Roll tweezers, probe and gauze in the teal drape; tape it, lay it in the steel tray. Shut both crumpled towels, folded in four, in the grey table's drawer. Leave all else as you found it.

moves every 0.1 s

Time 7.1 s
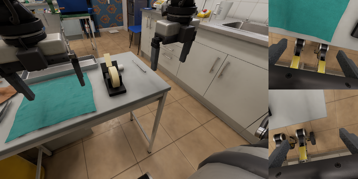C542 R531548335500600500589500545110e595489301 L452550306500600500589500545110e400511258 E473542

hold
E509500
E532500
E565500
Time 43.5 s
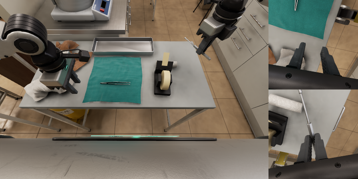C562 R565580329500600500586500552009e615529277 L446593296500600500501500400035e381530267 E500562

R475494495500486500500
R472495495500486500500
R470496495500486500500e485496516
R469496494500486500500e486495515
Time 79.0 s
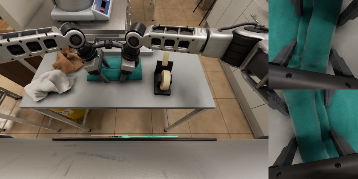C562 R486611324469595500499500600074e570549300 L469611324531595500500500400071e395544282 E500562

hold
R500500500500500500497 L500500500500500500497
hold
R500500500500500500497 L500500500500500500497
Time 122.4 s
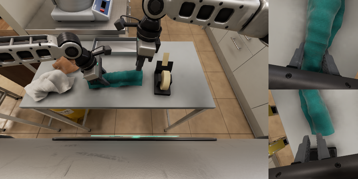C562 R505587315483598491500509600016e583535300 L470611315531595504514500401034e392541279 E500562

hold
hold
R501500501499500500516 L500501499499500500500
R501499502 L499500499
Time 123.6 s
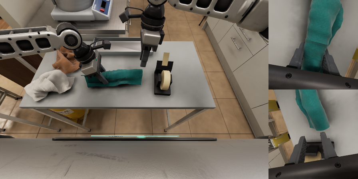C562 R510585319487597477500523597032e582533301 L469608315532594490512486402034e393540281 E500562

R507499506494499499500 L501496498491501499500
R507499506494500498500 L501496498490501499500
R507499505494500498500 L500497498491501499500
R507499505495499498500 L500498498491501499500
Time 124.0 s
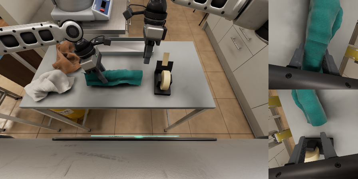C562 R513584322489594468500532595032e580533301 L470606314533592477510472404034e396541283 E500562

R507500505495499498500 L500498498491501499500
R507500505495499498500 L500498498491502499500e507500506
R506500505494500499500 L500498498491502499500
R506500505495500499500 L500498498491501499500
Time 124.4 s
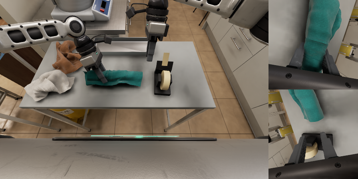C562 R516584324492591460499540592032e578534302 L470605313534587463507459409034e399541286 E500562

R507501506495499498500 L500498497490501500500
R507501506495499498500 L500498498491502500500
R506501505495499499500 L500499498491502499500
R506501505495499499500 L500499498491501499500
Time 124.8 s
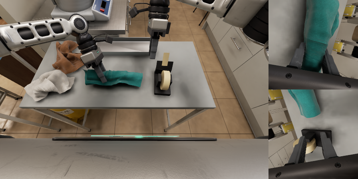C562 R519585327494588453499547588032e574534303 L470605312533580450505446416034e403543289 E500562

R506502505495499498500 L500498498491501500500
R506502505495500498500 L500498498491502500500
R506501505495500499500 L500498498491502499500
R506501505496499499500 L500498498490501499500
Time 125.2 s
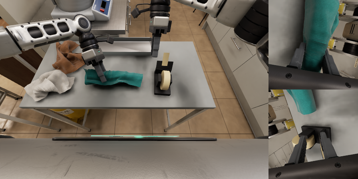C562 R522585329496584446500554584032e570535304 L470604311533572439503435424034e407545291 E500562

R505502504496499499500 L500499498490501500500
R505503504495499499500e488498502 L500499498491501500497
R505503504496499499500e488496503 L500499498492501500500
R505501504496499499500e489497501 L499499498492501500500
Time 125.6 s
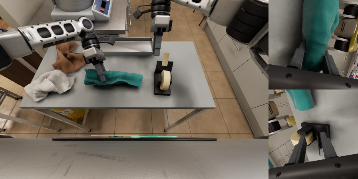C562 R524586331499580441499559580032e565534305 L470603310532563429501425434034e412548293 E500562

R504502503497500499500 L500499498493501500500
R503502503497500499500 L500499499494501500500
R502502502 L500499499495501500500
R501501501499500500500 L500500499496500500500
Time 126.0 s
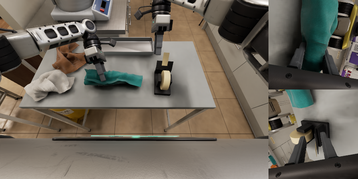C562 R525587332500578437500563578032e561534305 L470603309531555423500418442034e416549294 E500562

R501501501499500500500
R501501501 L500500500499500500500
hold
hold
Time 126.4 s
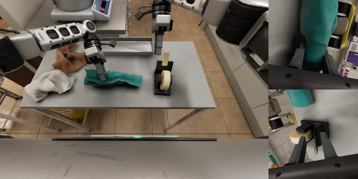C562 R526587332500577436499564577032e560535305 L470603309531553421501417444034e417550295 E500562

hold
R502500500
R505500500
R508500500499500500500
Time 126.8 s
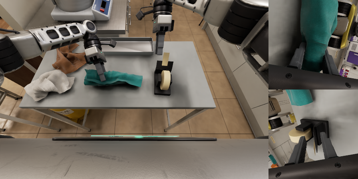C562 R527587332500577436500564577032e561535305 L470603309531553421501417444034e417550295 E500562

R509500500
R510501500
R511501499
R511501499
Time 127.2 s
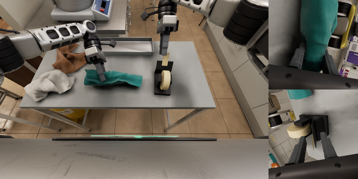C562 R532587332500576436499564576032e564535304 L470603309531553421501417444034e417550295 E500562

R510501499e509493500
R507501499501500499500 Le501497502
R505500499
hold
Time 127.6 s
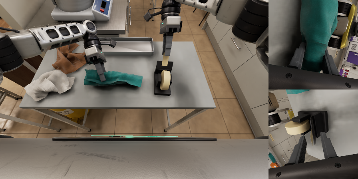C562 R535588332500577436500564577032e568533304 L470603309531553421501417444034e417549295 E500562

R501501500
hold
hold
R500499500500500500493
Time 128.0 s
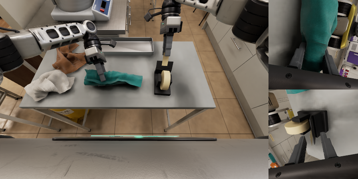C562 R535588332500577436500564577032e568533304 L470603309531553421501417444034e417549295 E500562

R500498499
R500497499500500500493
R500498499
R500499499
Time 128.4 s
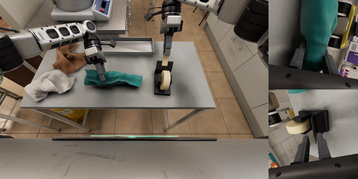C562 R535587331500577436500564577018e569532304 L469603309531553421501417444034e417549295 E500562

hold
hold
R500500500500500500494
hold
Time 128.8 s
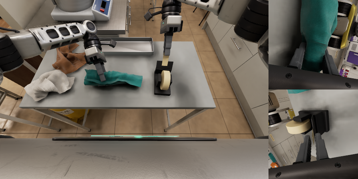C562 R535587331500577436500564577012e569532304 L469603309531553421501417444034e417549295 E500562

R500500500500500500497
hold
R500500500500500500497
hold
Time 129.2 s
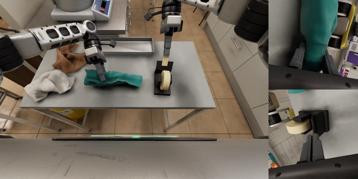C562 R535587331500577436500564577002e569532304 L469603309531553421501417444034e417549295 E500562

hold
hold
R500500500500500500497
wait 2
R500500500500500500504
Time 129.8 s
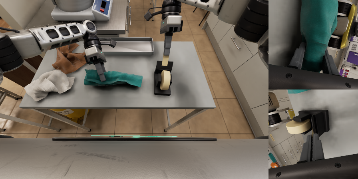C562 R535587331500577436500564577002e569532304 L469603309531553421501417444034e417549295 E500562

R500500499501500500500
R500499499502500500500
R500498499503500500500
R500499499505500500500
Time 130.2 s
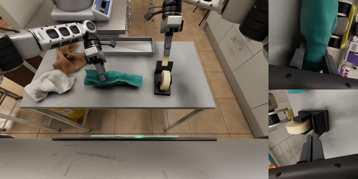C562 R535587331500579439500561579002e571532304 L469603309531553421501417444034e417549295 E500562

R500498499506500500500
R500497498507500500500
R500497497508500500500
R500497497508500501500
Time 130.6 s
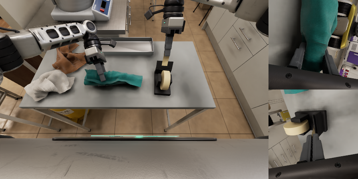C562 R535586330501586449500551586002e578529302 L469603309531553421501417444034e417549295 E500562

R500496498508500501500
R500496498509500500500
R500496497509500500500
R500497496508500500500e514491495
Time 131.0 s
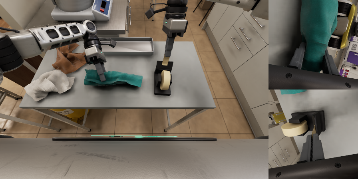C562 R535585328500592460500540592002e585527300 L470603309531553421501417444034e417549295 E500562

R500497496508500500500
R500495496508500500500
R500494496508500500500
R500494497507500500500
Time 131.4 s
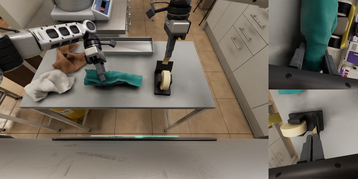C562 R535583326500596472500528596002e590523298 L469603309531553421501417444034e417549295 E500562

R500495497505500501500
R500495497505500500500
R500493497505500500500
R500493498504500500500
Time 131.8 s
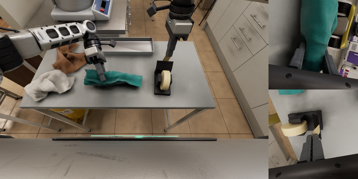C562 R535580325500598480500520598002e594522296 L469603309531553421501417444034e417549295 E500562

R500494499503500500500
R500494499502500500500
R500493499
R500493499
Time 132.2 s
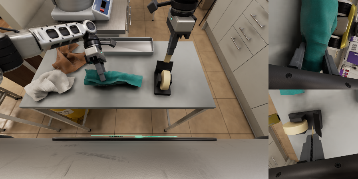C562 R535578325500598483500517598002e595520295 L469603309531553421501417444034e417549295 E500562

R500494500
R500494500
R500495500
R500496500
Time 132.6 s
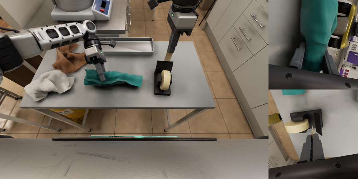C562 R535575325500598482500518598002e595519295 L469603309531553421501417444034e417549295 E500562

R500497500
R500498500
R500498500
hold
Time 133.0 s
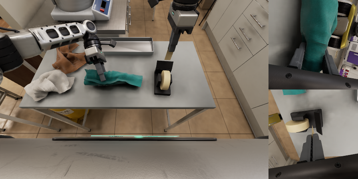C562 R535574325500598482500518598002e595519295 L469603309531553421501417444034e417549295 E500562

hold
hold
R498500499
R495499498
R492498497501500501500
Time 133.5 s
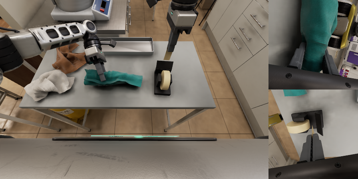C562 R533574324500598482500518598002e594519295 L469603309531553421501417444034e417549295 E500562

R489498496502500502500
R484498494503500502500e496496502
R480498492503500502500e494495503
R478498491503500503500e492497504
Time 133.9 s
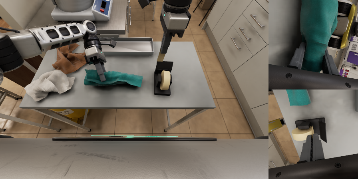C562 R526573321497599487499513599002e593518296 L469603309531553421501417444034e417549295 E500562

R477498491503501503500
R477499490502501503500
R476500490502500503500
R476502490502500502500
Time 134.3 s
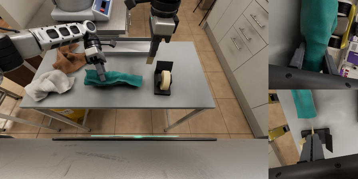C562 R515573317492599490499510600002e588517298 L470603309531553421501417444034e417549295 E500562

R477503490502500502500
R477504490502500502500
R477504490502500502500
R477505489502500502500e486499505
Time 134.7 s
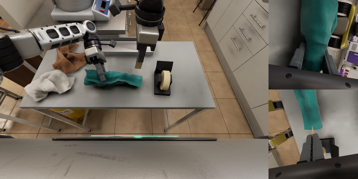C562 R505575312490599493499507600002e582518301 L469603309531553421501417444034e417549295 E500562

R477506489502500502500
R478507490502500502500
R478508490502501502500
R479508490502501502500
